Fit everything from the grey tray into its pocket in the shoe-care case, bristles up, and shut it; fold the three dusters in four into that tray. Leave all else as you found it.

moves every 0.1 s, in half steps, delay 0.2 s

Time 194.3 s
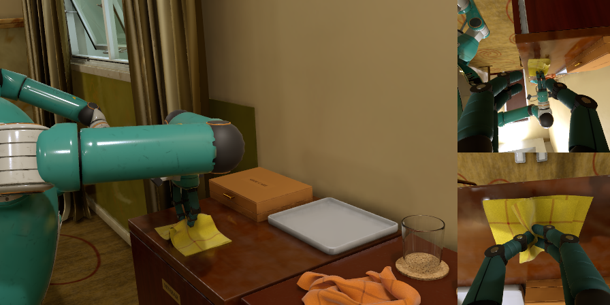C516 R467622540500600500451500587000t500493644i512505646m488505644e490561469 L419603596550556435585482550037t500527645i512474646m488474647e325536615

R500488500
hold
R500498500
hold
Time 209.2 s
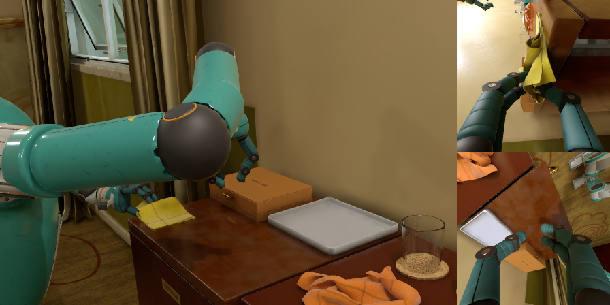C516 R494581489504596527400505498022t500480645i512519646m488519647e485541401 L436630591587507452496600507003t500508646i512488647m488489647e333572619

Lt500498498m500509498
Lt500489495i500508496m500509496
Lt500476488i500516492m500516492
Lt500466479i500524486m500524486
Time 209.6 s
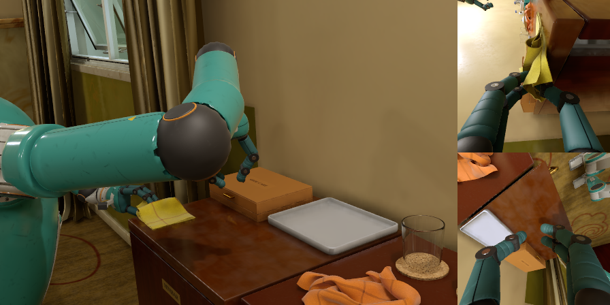C516 R494581489504596527400505498022t500480645i512519646m488519647e485541401 L436630591587507452496600508002t500509647i512489648m488491649e333572619

Lt500465477i500527486m500527485
hold
hold
hold
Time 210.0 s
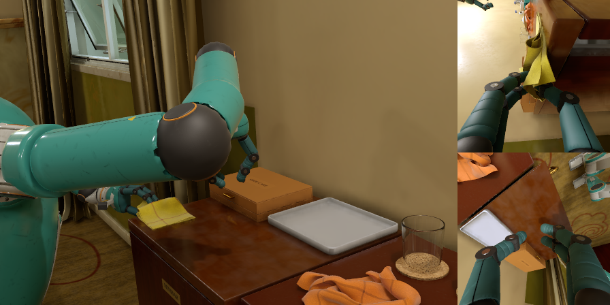C516 R494581489504596527400505498022t500480645i512519646m488519647e485541401 L436630591587507452496600508000t500507647i512489648m488491648e333572619

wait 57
L500498500
L500492500501500501500
L501484501
L504468501503500503500
L506456500506500506500
L509446497508500506500
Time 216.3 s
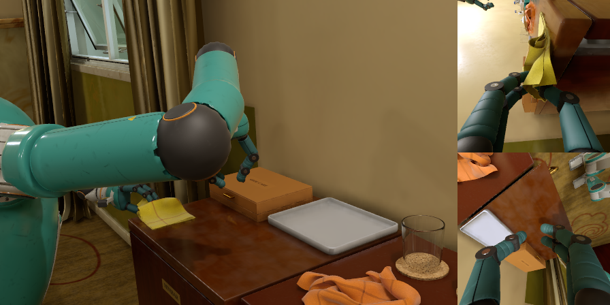C516 R494581489504596527400505498022t500480645i512519646m488519647e485541401 L436628591587508452496600508000t500507647i512489648m488491648e333570619

L510444496508500506500
L513444493508502506500
L516444490510502504500
L519444490511500506500
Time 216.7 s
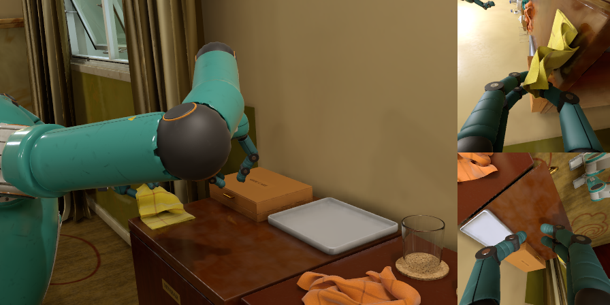C516 R494581489504596527400505498022t500480645i512519646m488519647e485541401 L438616590587515452491599514000t500507647i512489648m488491648e331560619

L519446490511500506500
L516446490511500506500
L517444489511500506500m500527485
L519446490510500507500
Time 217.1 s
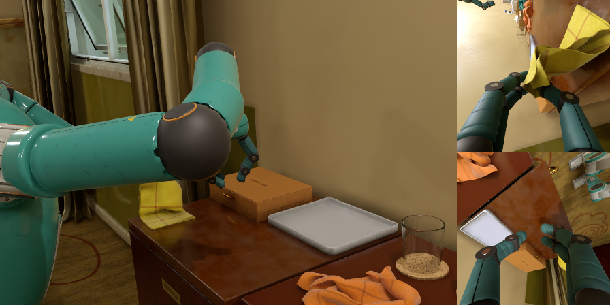C516 R494581489504596527400505498022t500480645i512519646m488519647e485541401 L442605588586522454487597522000t500507647i512489648m488491648e330550619

L520448489511502509500
L524450491513502507500
L527450493513500507500i500527486
L527452493513500507500
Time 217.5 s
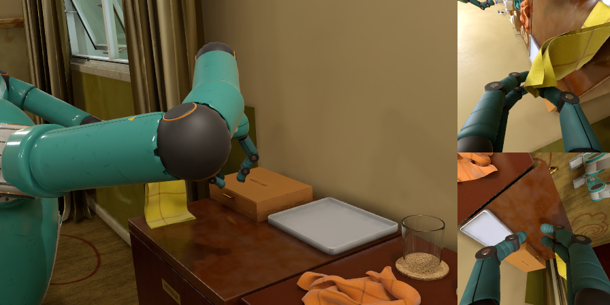C516 R494581489504596527400505498022t500480645i512519646m488519647e485541401 L446593586584531455482594530000t500507647i512489648m488491648e330542618

L528452492511500509500
L530452493511500509500
L531452495513500507500
L531450495513498507500
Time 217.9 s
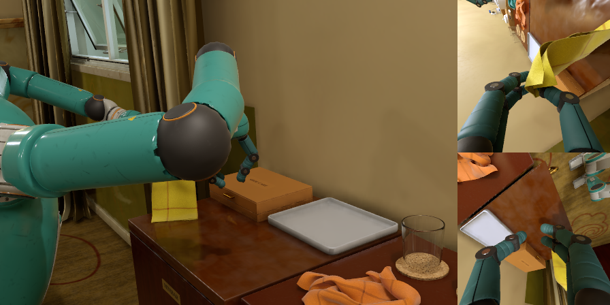C516 R494581489504596527400505498022t500480645i512519646m488519647e485541401 L452583585582539458477589538000t500507647i512489648m488491648e333536618

L530450493514498509500
L530450493514500509500e533466496
L531452495513500507500
L530450496513498507500
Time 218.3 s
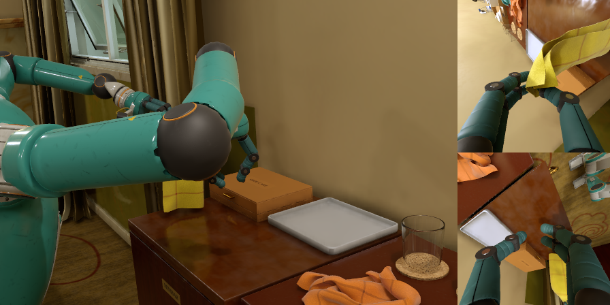C516 R494581489504596527400505498022t500480645i512519646m488519647e485541401 L457574584580546462473585546000t500507647i512489648m488491648e338531618

L527456496513498507500
L521466496510500504500
L513478496506500503500
L504490499
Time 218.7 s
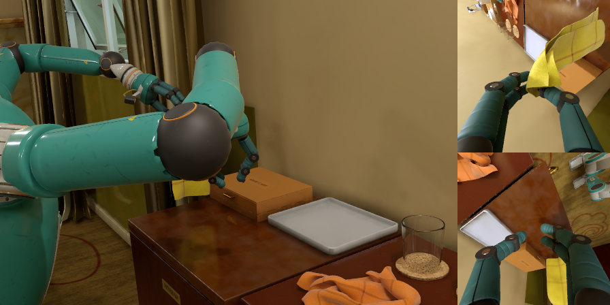C516 R494581489504596527400505498022t500480645i512519646m488519647e485541401 L463564583578554467468578553000t500507647i512489648m488491648e345524617

hold
L500500500
hold
hold
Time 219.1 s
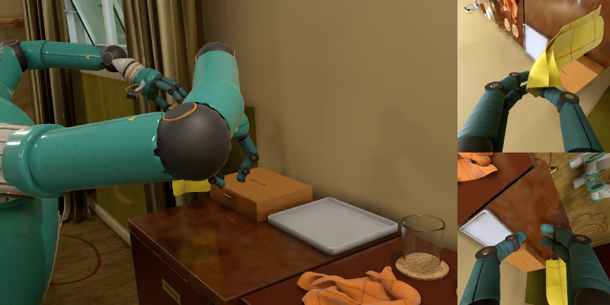C516 R494581489504596527400505498022t500480645i512519646m488519647e485541401 L465561582577556469467577555000t500507647i512489648m488491648e347523617

hold
hold
hold
hold
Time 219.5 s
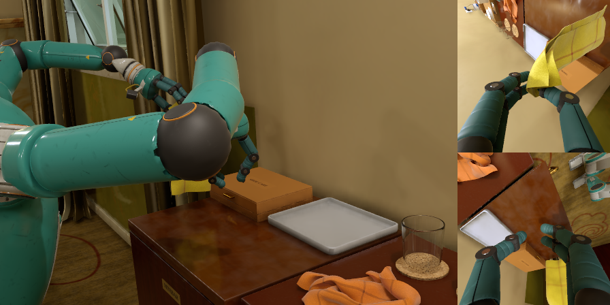C516 R494581489504596527400505498022t500480645i512519646m488519647e485541401 L465561582577556469467577555000t500507647i512489648m488491648e347523617

hold
hold
hold
hold
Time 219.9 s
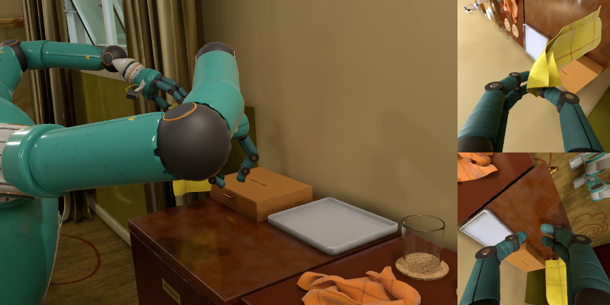C516 R494581489504596527400505498022t500480645i512519646m488519647e485541401 L465561582577556469467577555000t500507647i512489648m488491648e347523617

hold
hold
hold
hold
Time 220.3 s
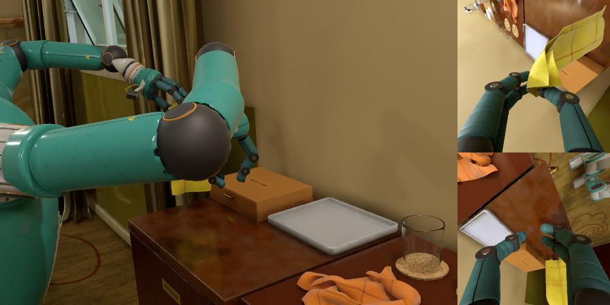C516 R494581489504596527400505498022t500480645i512519646m488519647e485541401 L465561582577556469467577555000t500507647i512489648m488491648e347523617

hold
hold
hold
hold
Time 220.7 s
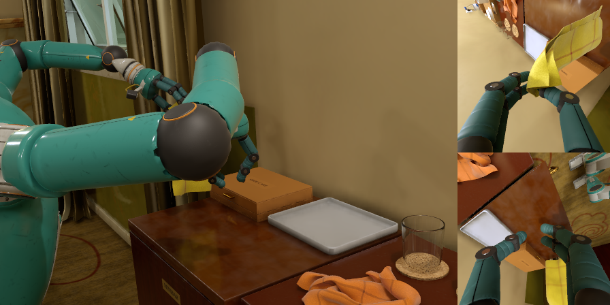C516 R494581489504596527400505498022t500480645i512519646m488519647e485541401 L465561582577556469467577555000t500507647i512489648m488491648e347523617

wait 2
B500499500
B501495500
B502490500
B503485500
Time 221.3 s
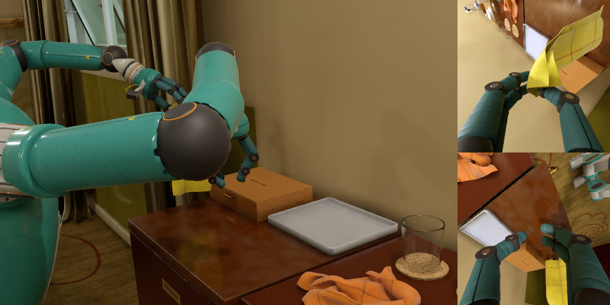C516 R494581489504596527400505498022t500480645i512519646m488519647e485541401 L465561582577556469467577555000t500507647i512489648m488491648e347523617

B504481500
B505477500
B505473500
B505470500
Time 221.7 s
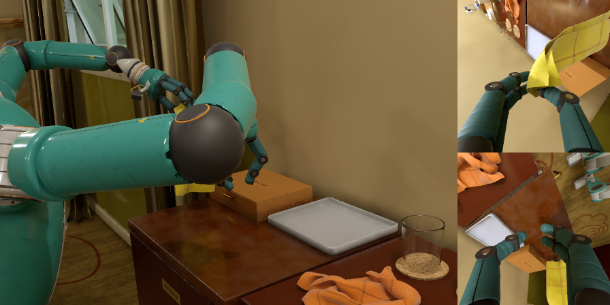C516 R498581485504596527400505498022t500480645i512519646m488519647e489541397 L469561578577556469467577555000t500507647i512489648m488491648e351523612

R501500499 B506467500
B507465501
B507464501
B507463500
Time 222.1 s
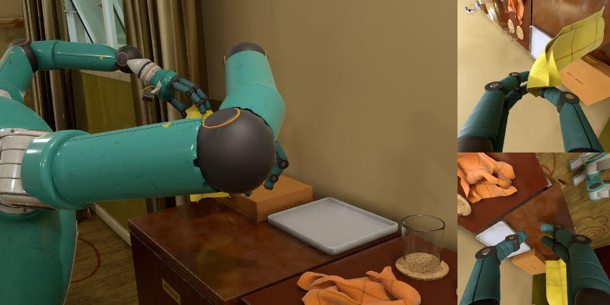C516 R508581474504596527400505498022t500480645i512519646m488519647e497541387 L479561567577556469467577555000t500507647i512489648m488491648e360523603

B508462500
B508463500
B507464500
B506466500
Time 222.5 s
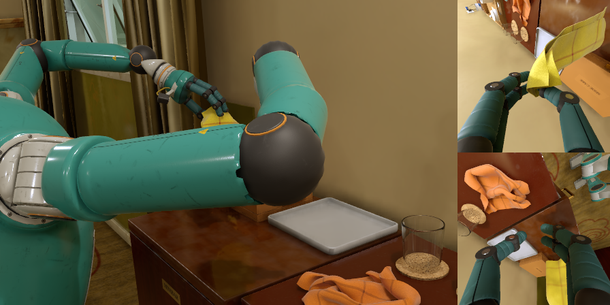C516 R519581462504596527400505498022t500480645i512519646m488519647e508541375 L490561554577556469467577555000t500507647i512489648m488491648e371523590

B506468501
B506470500
B505473500
B504477500
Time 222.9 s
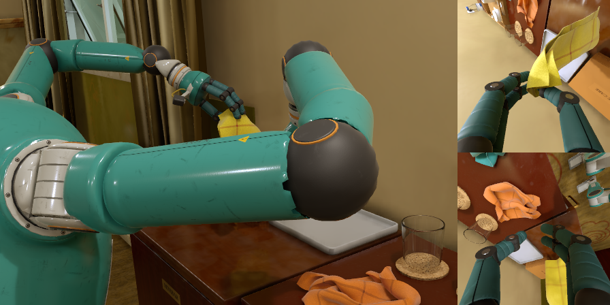C516 R529581451504596527400505497022t500480645i512519646m488519647e518541364 L500561543577556469467577555000t500507647i512489648m488491648e381523579

B504482500
B503487500
B502492500
B501496500
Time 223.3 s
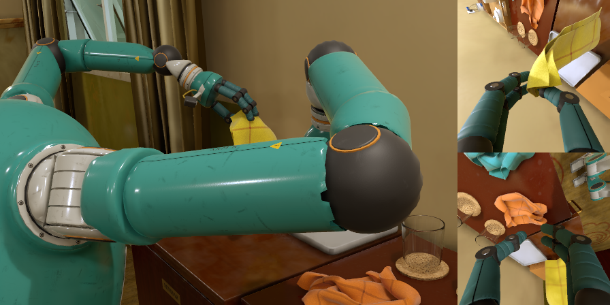C516 R535581444504596527400505497022t500480645i512519646m488519647e525541356 L506561536577556469467577555000t500507647i512489648m488491648e388523571

hold
hold
hold
hold
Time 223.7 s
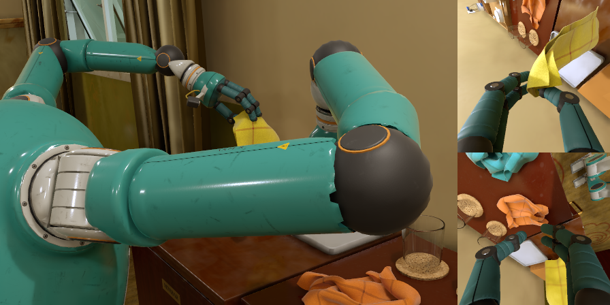C516 R536581443504596527400505497022t500480645i512519646m488519647e527541355 L507561535577556469467577555000t500507647i512489648m488491648e389523570

hold
hold
hold
hold
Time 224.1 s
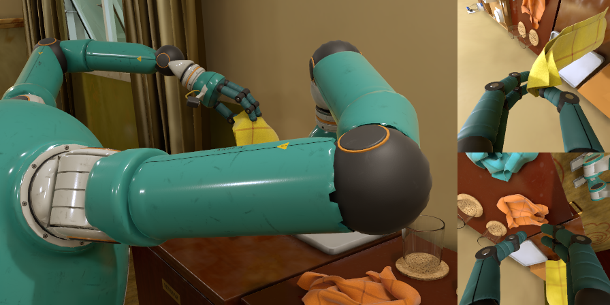C516 R536581443504596527400505497022t500480645i512519646m488519647e527541355 L507561535577556469467577555000t500507647i512489648m488491648e389523570

hold
L503500500503504500500
L507500499506508500500
L511500497510514502500
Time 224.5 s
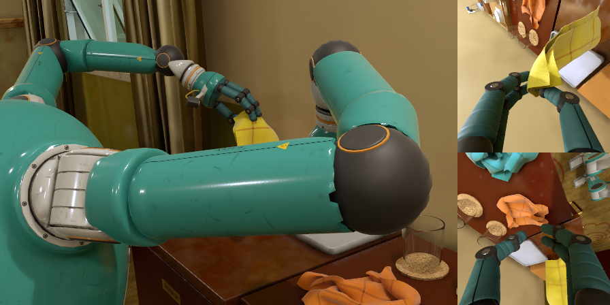C516 R536581443504596527400505497022t500480645i512519646m488519647e527541355 L507561535577556469467577555000t500507647i512489648m488491648e389523570

L516498496514520503500
L517498497517524503500
L520498498518526502500
L520500498520526503500
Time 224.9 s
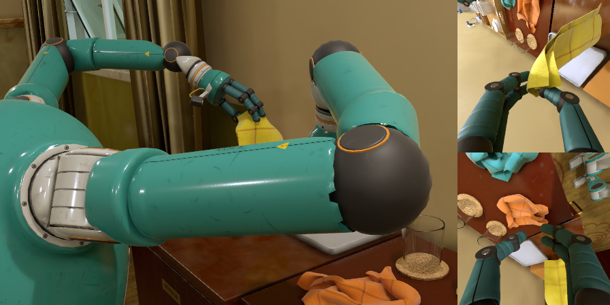C516 R536581443504596527400505497022t500480645i512519646m488519647e527541355 L510561535572560465473571565000t500507647i512489648m488491648e393523570

L521500496520526503500
L521498496520526503500
L520498498518524502500
L520498498518526502500
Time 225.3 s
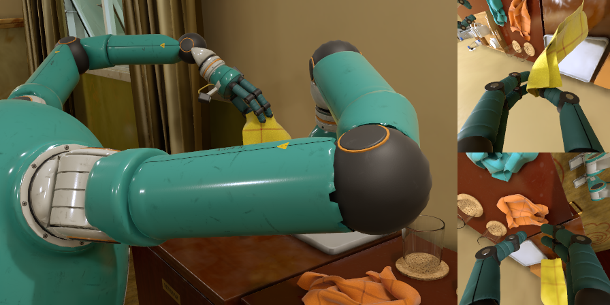C516 R536581443504596527400505497022t500480645i512519646m488519647e527541355 L513561534564566461484562577000t500507647i512489648m488491648e402523570

L520500498520526503500
L520500495520526503500
L520498495520526503500
L520498495520526503500
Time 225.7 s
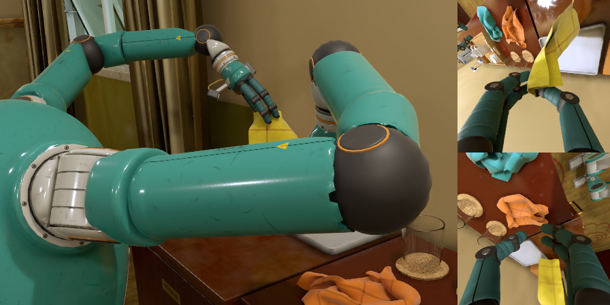C516 R536581443504596527400505497022t500480645i512519646m488519647e527541355 L517561534555573459499550587000t500507647i512489648m488491648e411523569

L521498496520524500500
L521500496518524499500
L520502495518526499500
L518504496516526496500
